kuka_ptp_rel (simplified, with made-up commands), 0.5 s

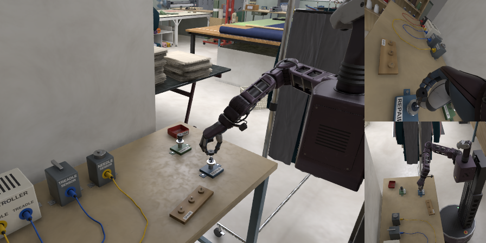R joints 92 41 -113 120 -129 41 -131, 445 -31 106, 0 1 -100, 67 74 0, 19, tips 12 23 104, 20 54 105, 5 55 106, -8 34 48, -18 34 44. Torso joints 721. Base. Camera -49 740 667, 57 -69 -44, -76 -64 2

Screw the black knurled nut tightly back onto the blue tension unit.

PTP_REL {A1 -2.10, A2 1.38, A3 -0.80, A4 -1.37, A5 -3.19, A6 -1.33, A7 1.08}
GRIP(4.0)
SET_torso({t1 1.1})
